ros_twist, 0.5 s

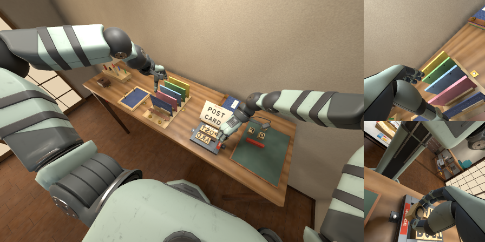R 413 -67 78, -7 0 -100, -78 63 6, 30, tips 12 18 104, 20 60 106, 6 61 105, -8 36 47. L 508 290 205, 0 0 -100, -100 0 0, 81, tips 13 10 103, 18 -89 104, 3 -89 105, -11 -90 102. Base. Camera 120 27 591, 50 20 -84, 37 -93 0

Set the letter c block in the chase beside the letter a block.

right_twist: {linear: {x: -0.040, y: 0.078, z: -0.020}, angular: {x: 0.06, y: 0.03, z: 0.84}}
right_gripper: {position: 0.015}
right_thumb: {thumb_x: 0.000, thumb_y: 0.000, thumb_z: 0.000}
right_index: {index_x: 0.000, index_y: 0.000, index_z: 0.000}
right_middle: {middle_x: 0.000, middle_y: 0.000, middle_z: 0.000}
right_ring: {ring_x: 0.000, ring_y: 0.000, ring_z: 0.000}
left_twist: {linear: {x: 0.000, y: 0.001, z: 0.000}, angular: {x: 0.00, y: 0.00, z: 0.00}}
left_gripper: {position: 0.081}
left_thumb: {thumb_x: 0.000, thumb_y: 0.000, thumb_z: 0.000}
left_index: {index_x: 0.000, index_y: 0.000, index_z: 0.000}
left_middle: {middle_x: 0.000, middle_y: 0.000, middle_z: 0.000}
left_ring: {ring_x: 0.000, ring_y: 0.000, ring_z: 0.000}
cmd_vel: {linear: {x: 0.000, y: 0.000}, angular: {z: 0.000}}
